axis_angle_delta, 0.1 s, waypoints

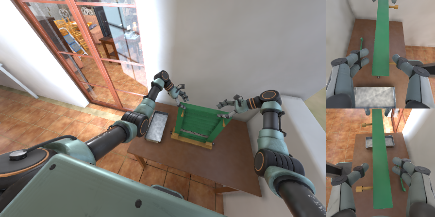R 644 -193 444, 6 72 -69, 100 -3 5, 54, tips 0 -36 145, 12 35 146, -12 35 146. L 647 27 439, 0 -70 -71, -100 0 1, 54, tips 0 36 146, 12 -35 146, -12 -35 146. Base. Head 17 50. Camera 130 22 979, 61 19 -77, 29 -96 0

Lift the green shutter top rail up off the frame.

right position: 0.2 0.9 -0.8; rotation: 0.54 0.75 0.38 3.6; gripper: 5.4; thumb: 0.0 0.0 0.0; index: 0.0 0.0 0.0; middle: 0.0 0.0 0.0
left position: 0.0 0.0 0.0; rotation: -0.61 -0.79 -0.05 0.2; gripper: 5.4; thumb: 0.0 0.0 0.0; index: 0.0 0.0 0.0; middle: 0.0 0.0 0.0
base: 0.0 -0.1 0.0
head: -0.9 0.1
